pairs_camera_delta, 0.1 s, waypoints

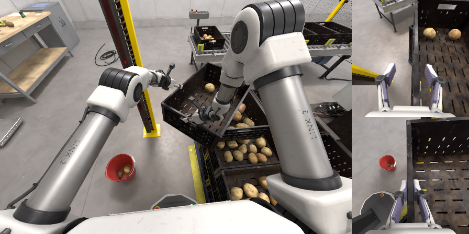R 65 10 708, -52 16 84, 60 -63 49, 13. L 1 -217 831, 45 -10 89, 81 47 -35, 70. Camera 1618, 0 -61 -79

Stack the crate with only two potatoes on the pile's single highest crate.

R: position x=+56 y=-6 z=+3 rotation rx=+0.7 ry=-2.0 rz=-3.9 grip=-12 | L: position x=-107 y=+27 z=-63 rotation rx=-0.3 ry=-3.3 rz=-4.7
